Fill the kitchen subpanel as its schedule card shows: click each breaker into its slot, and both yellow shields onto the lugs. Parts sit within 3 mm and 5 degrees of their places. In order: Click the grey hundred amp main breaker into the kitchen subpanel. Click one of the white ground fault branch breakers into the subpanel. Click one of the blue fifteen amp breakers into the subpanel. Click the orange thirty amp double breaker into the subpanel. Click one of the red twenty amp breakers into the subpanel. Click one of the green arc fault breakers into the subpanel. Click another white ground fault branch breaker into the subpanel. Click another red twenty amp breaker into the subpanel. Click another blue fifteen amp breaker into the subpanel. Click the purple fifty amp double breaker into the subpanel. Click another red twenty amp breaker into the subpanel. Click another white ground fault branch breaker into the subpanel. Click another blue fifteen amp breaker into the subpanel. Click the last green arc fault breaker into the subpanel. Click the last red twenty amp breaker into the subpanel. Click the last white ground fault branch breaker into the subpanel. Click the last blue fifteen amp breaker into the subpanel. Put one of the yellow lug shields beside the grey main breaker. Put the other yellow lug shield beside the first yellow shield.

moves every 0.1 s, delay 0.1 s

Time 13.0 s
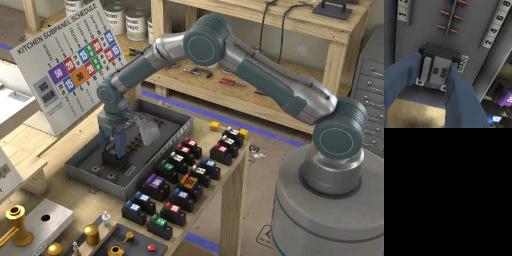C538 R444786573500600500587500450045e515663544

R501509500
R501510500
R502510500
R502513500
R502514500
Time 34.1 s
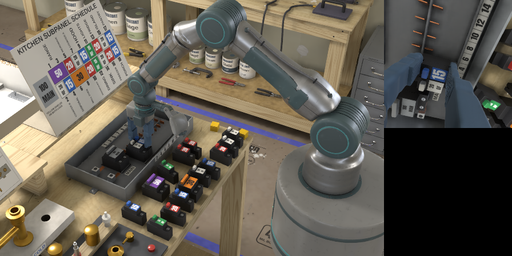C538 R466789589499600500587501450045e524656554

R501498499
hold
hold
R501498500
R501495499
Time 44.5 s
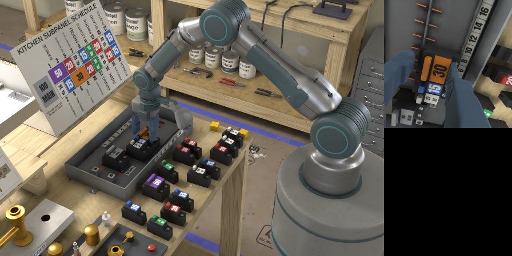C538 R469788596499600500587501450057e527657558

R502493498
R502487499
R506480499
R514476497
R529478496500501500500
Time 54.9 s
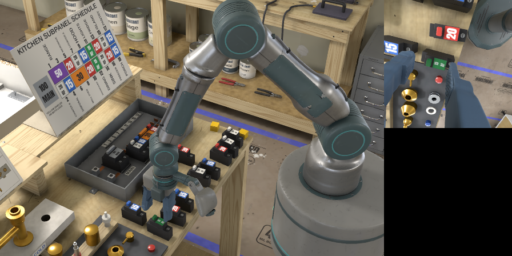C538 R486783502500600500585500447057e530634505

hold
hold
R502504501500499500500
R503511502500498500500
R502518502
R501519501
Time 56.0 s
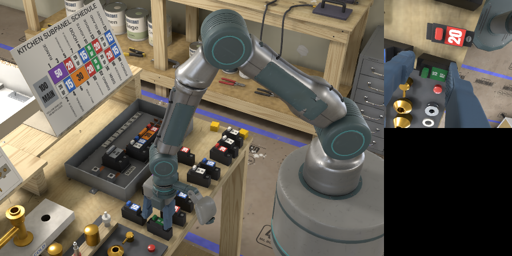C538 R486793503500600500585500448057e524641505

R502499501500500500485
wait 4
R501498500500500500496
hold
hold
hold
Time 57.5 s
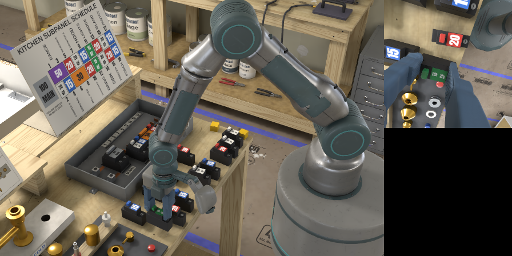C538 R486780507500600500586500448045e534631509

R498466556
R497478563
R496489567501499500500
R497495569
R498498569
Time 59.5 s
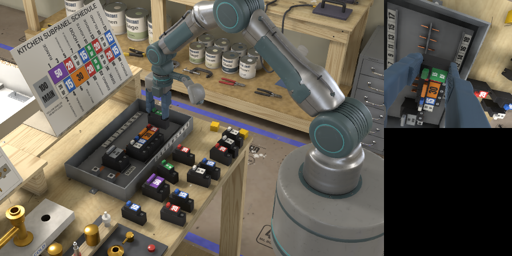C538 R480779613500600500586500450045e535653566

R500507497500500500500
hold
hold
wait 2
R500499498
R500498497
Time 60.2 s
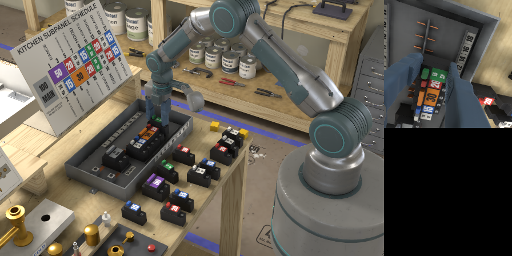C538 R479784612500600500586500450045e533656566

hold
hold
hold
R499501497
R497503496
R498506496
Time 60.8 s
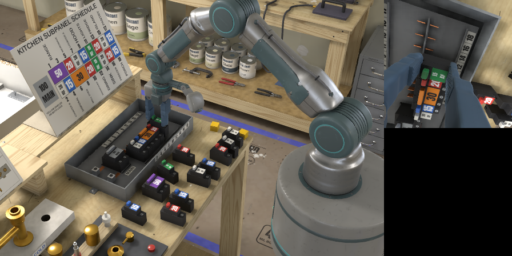C538 R479784612500600500586500450045e533656566

R499507498
R501508499
R501509499
R501510499
R501511499
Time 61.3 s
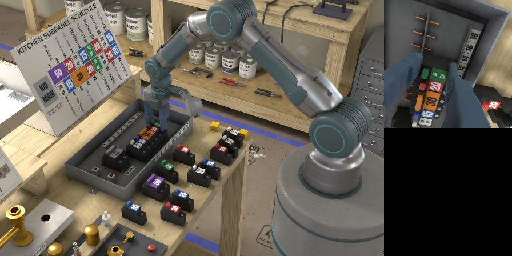C538 R478789611500600500586500450045e531659567

R501513499
R501515499
R501514499
R501511499
R501504499
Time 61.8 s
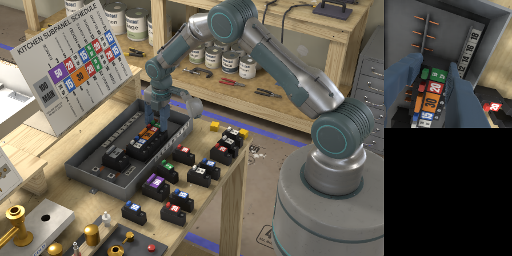C538 R478789611499600500587501450045e531660567

R501497499
R501496499
hold
hold
R501496499500500499512
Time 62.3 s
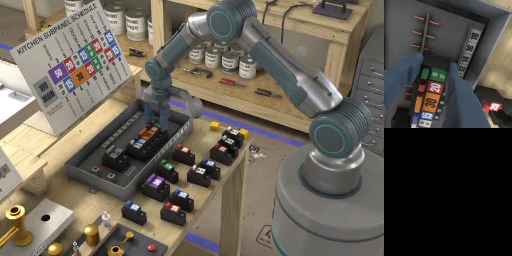C538 R478789611499600500587500450045e532659567

hold
hold
R500497499500500500500
hold
hold
R501498499
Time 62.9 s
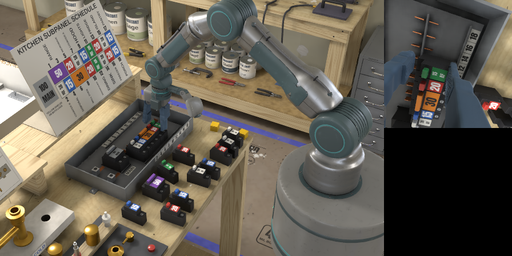C538 R478788611500600500587500450057e532658567

R501497498
R502493498
R502487498
R506480497
R514475495
R528478491500502500500
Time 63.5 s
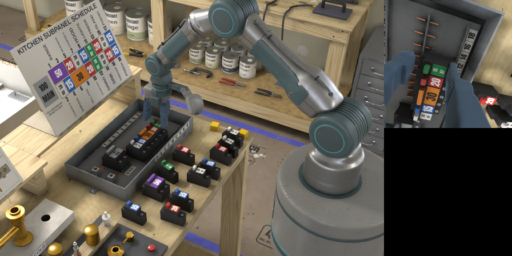C538 R479784611500600500587500450057e533655565

R544487487500503500500
R556496483500504500500
R561499482500504499500
R563499481500505499500
R564499481499505499500
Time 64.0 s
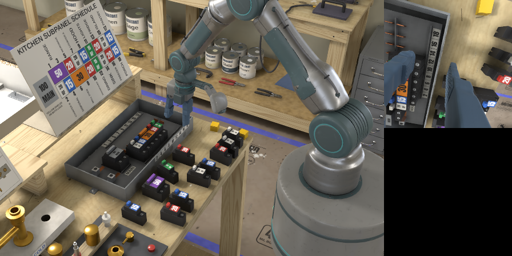C538 R501778604499600500584501445057e545640562

R563500480499504499500
R561502482500504499500
R554504484500503499500
R545506486500503499500
R532507489
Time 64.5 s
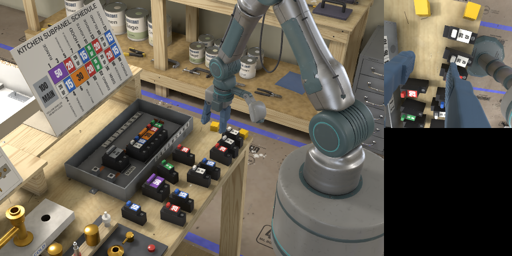C538 R532779595499600500579501439057e559630561

R520508493
R510506496
R504503498
hold
hold
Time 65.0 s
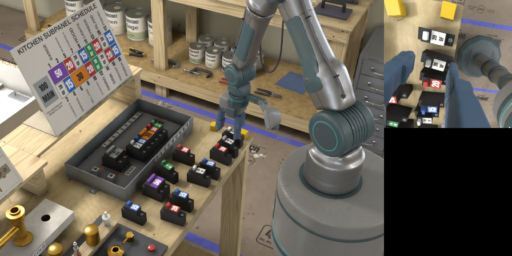C538 R541783592500600500579500438057e562630563

R501505499500501500500
R500512499
R500518500
R499519500
R499516500
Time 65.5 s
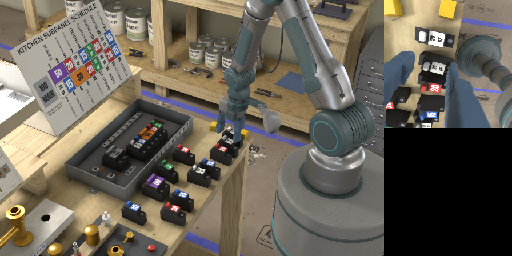C538 R541788592500600500578500437057e560633566

R499510500
R499504500
hold
hold
R501499498500501500485
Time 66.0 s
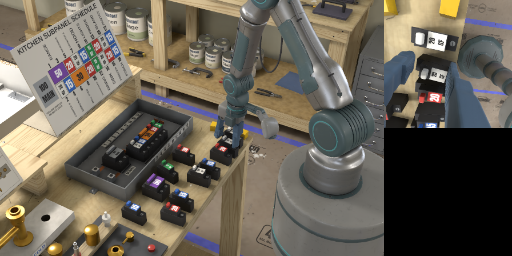C538 R541793593500600500578500437057e557638570

hold
R500499498500500500500
R500499499
hold
R501499499500500500496
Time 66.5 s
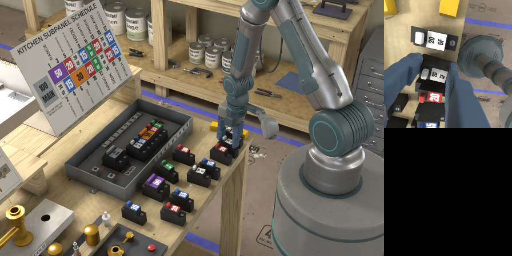C538 R541793593500600500578500437045e557638570

hold
hold
R500491499
R498483500
R491470503
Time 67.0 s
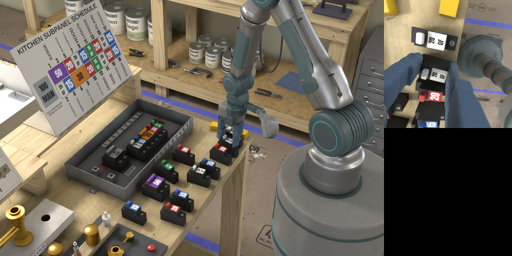C538 R541791593500600500578500437045e558637569

R482461507500499500500
R465461514500497500500
R451470520500496500500
R441482525500495500500
R438491526500495501500
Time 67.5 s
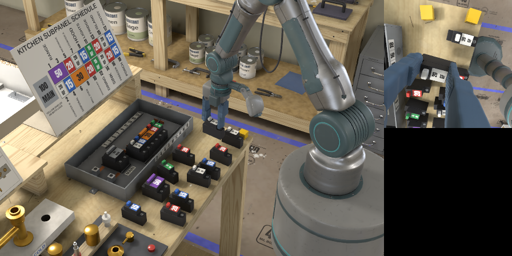C538 R525775600501600499580499440045e558630561

R438497526501495501500
R439499526501495502500
R441500525501495502500
R444502523501495502490
R456512517501497501500
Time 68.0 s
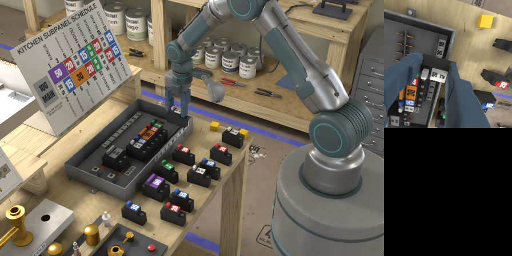C538 R491775615501600499586499449045e542647566

R470521509
R485522502
R494516498
R499508497
hold
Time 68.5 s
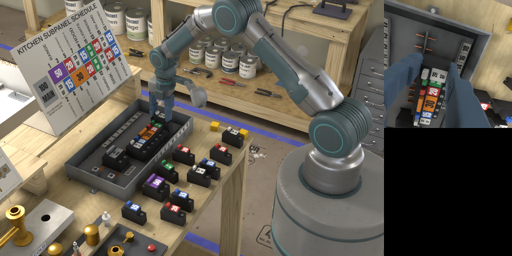C538 R482784617500600500586500449045e535656569

hold
hold
R500501498
R498503497
R498506497
R499507498
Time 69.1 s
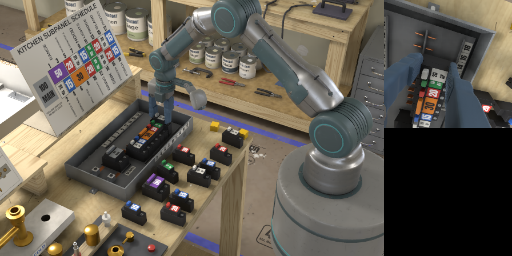C538 R481785617500600500586500449045e535657569

R501509498
R501509499
R501510499
R501512499
R501514499
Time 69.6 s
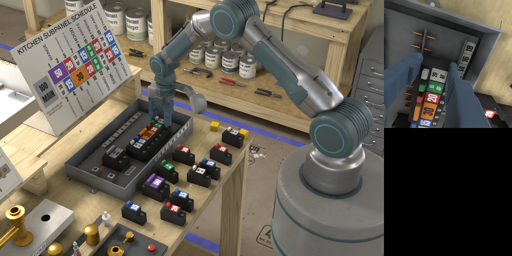C538 R481789617499600500586501450045e533660570

R501516499
R501515499
R501512499
R501505499
R501498499
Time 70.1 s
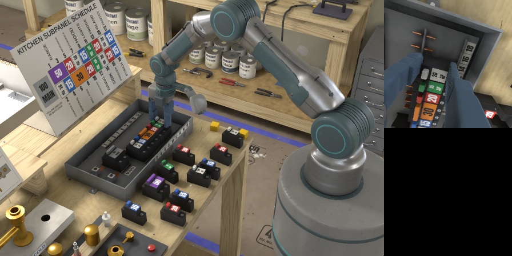C538 R481789617499600500586501450045e533661570

R501497499
hold
hold
R502497498500500500500
hold
hold
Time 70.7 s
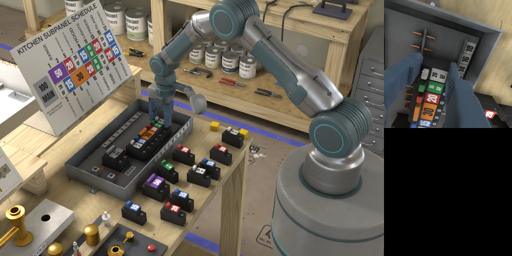C538 R481789617499600500586501450045e534659570

hold
R501498498500500500512
hold
hold
R501498499
R501498499
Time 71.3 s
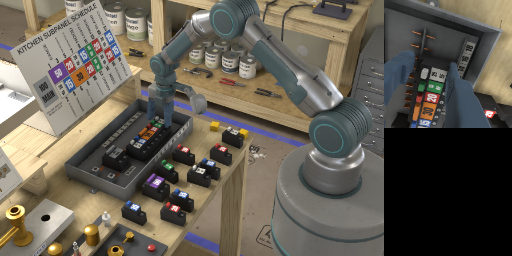C538 R481789617499600500586501450057e534659570

R501497499
R501493499500500499500
R501487499
R503481496
R508477488
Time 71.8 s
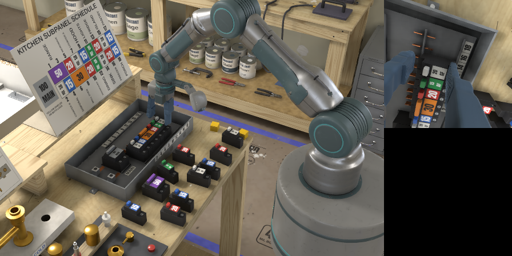C538 R482785617500600500586500450057e534658569

R515477477500499500497
R524485462500498500500
R531494450
R534499445499498500500
R532501448
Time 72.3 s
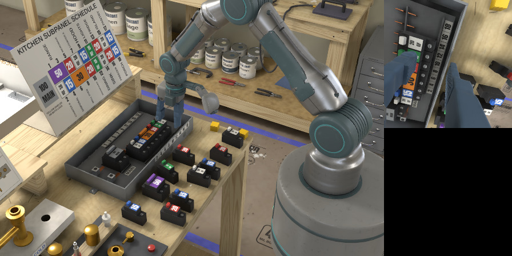C538 R492779600500600501587501451054e540644561

R528505457
R521508467499499499500
R513510480
R507508489
hold
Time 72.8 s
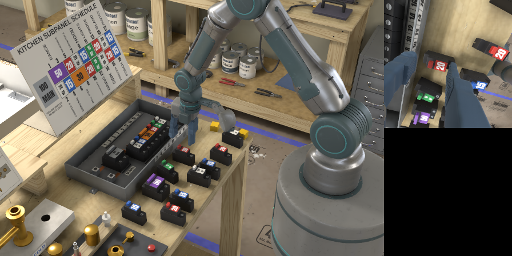C538 R503782583500600500588500453054e543636553

R501500498500500500500
hold
R501499499
R501502499
R500507499
R499514499
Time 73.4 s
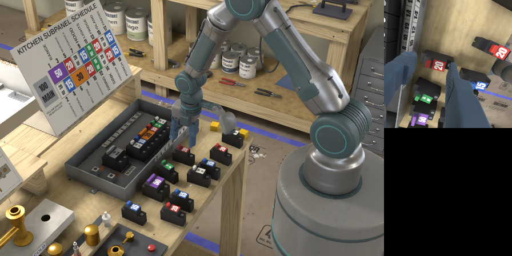C538 R503784582500600500588500453054e542637553

R499519499
R500519500
R499514500
R499508501
R500503500
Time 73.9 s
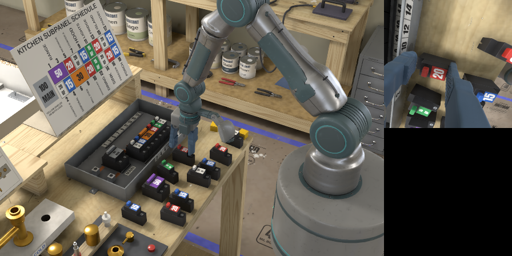C538 R502792582500600500588500453054e537643556

hold
R501499499500500500488
hold
hold
hold
hold
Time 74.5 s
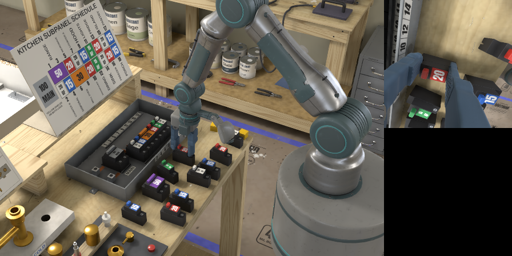C538 R502793583500600500588500453045e537644557

hold
R500491499500500500496
R500482500
R500468502
R499457506
R493450518
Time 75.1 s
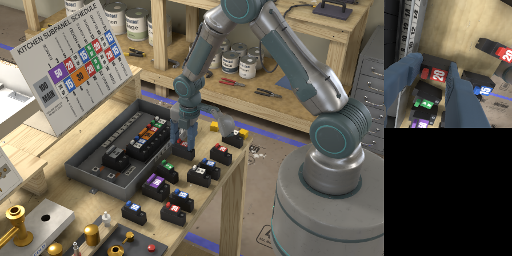C538 R502785583500600500588500453045e540639555

R487452533500501500500
R481466548
R477481557501502500500
R476493561501502500500
R477499559501502501500
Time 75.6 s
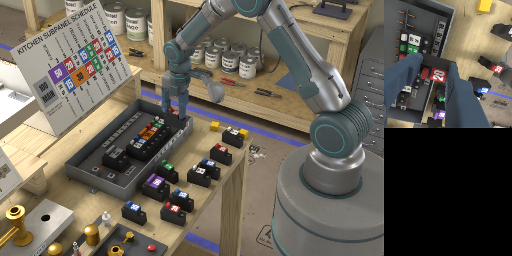C538 R493768604501600499587499451045e545637557

R481510549
R486521536502501501490
R491531518
R495534504
R498528496
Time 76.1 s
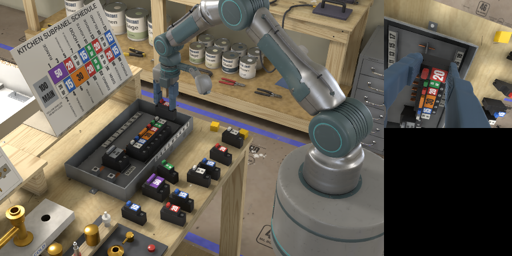C538 R485779624500600500586500450045e538655571

R499518495
R500508496
hold
hold
hold
R499500497
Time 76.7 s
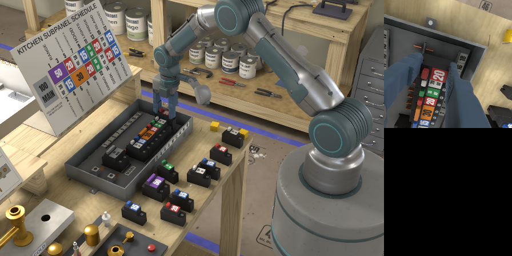C538 R485784623500600500586500450045e537658572

R498502495
R498505495
R499507497
R500508499
R501509499
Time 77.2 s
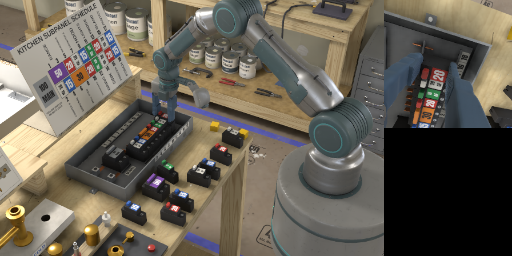C538 R484787622500600500587500450045e536659572

R501510499
R501510499
R501513499
R501515499499500499500
R501513499
